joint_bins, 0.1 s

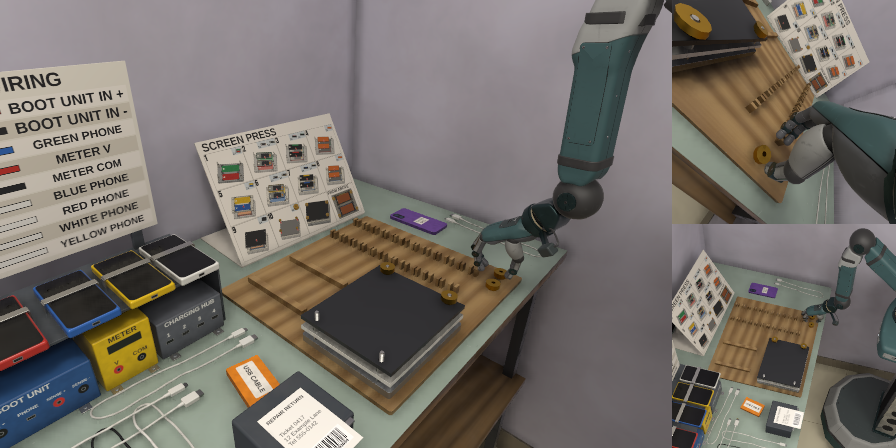R joints 3 49 135 -43 -17, 469 -19 59, 4 -18 -98, 98 17 1, 39, tips 15 19 124, 24 74 125, 6 74 125. Torso joints 742. Base. Camera 82 735 563, 68 -57 -46, -63 -77 1

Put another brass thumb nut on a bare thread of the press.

130 129 127 130 141 104 128 128 128 128 128 128 128 128 128 128 128 128 128
